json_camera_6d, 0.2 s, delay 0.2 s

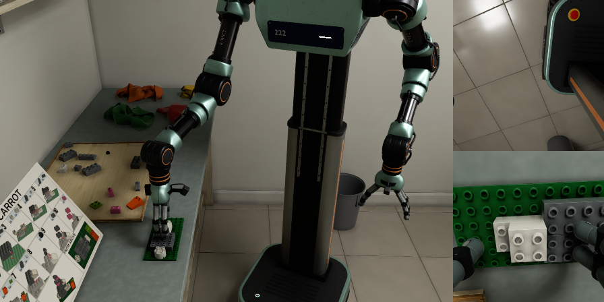R -189 217 1326, 2 89 45, -2 45 -89, 78, tips 0 -48 145, 12 46 147, -12 47 147. L 531 193 1474, 2 87 49, -89 -21 41, 126, tips 0 75 145, 12 -74 147, -12 -74 147. Base. Camera 1681, -2 -87 -49
{"right": {"position": [-0.189, 0.217, 1.326], "rotation": [1.000, -0.008, -0.030, -0.023, 0.454, -0.891], "gripper": 0.078, "thumb": [0.000, -0.048, 0.145], "index": [0.012, 0.046, 0.147], "middle": [-0.012, 0.047, 0.147]}, "left": {"position": [0.531, 0.193, 1.474], "rotation": [-0.457, 0.443, -0.771, -0.889, -0.210, 0.406], "gripper": 0.126, "thumb": [0.000, 0.075, 0.145], "index": [0.012, -0.074, 0.147], "middle": [-0.012, -0.074, 0.147]}, "base": [0.000, 0.000, 0.000]}

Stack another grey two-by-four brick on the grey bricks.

{"right": {"position": [-0.198, 0.180, 1.331], "rotation": [1.000, -0.008, -0.029, -0.023, 0.454, -0.891], "gripper": 0.079, "thumb": [0.000, -0.049, 0.145], "index": [0.012, 0.047, 0.147], "middle": [-0.012, 0.048, 0.147]}, "left": {"position": [0.531, 0.193, 1.474], "rotation": [-0.457, 0.443, -0.772, -0.889, -0.209, 0.406], "gripper": 0.126, "thumb": [0.000, 0.075, 0.145], "index": [0.012, -0.074, 0.147], "middle": [-0.012, -0.074, 0.147]}, "base": [0.000, 0.000, 0.000]}
